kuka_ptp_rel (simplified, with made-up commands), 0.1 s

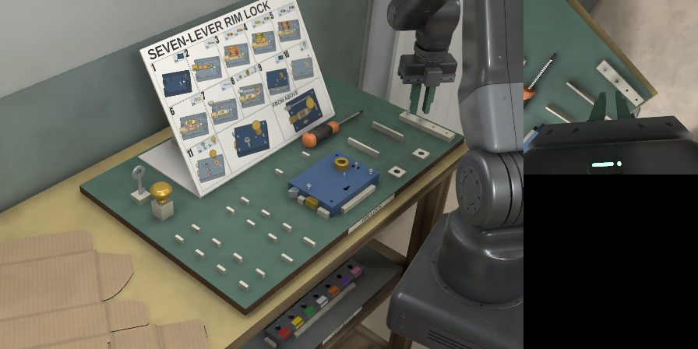R joints 49 42 92 0 46 3, 325 -400 901, 0 0 -100, -78 -62 0, 17. Torso joints 480. Base. Camera -36 885 1694, 40 -68 -61, -85 -52 2

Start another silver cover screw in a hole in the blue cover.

PTP_REL {A1 0.48, A2 0.78, A3 -0.87, A4 -0.19, A5 0.05, A6 -4.62}
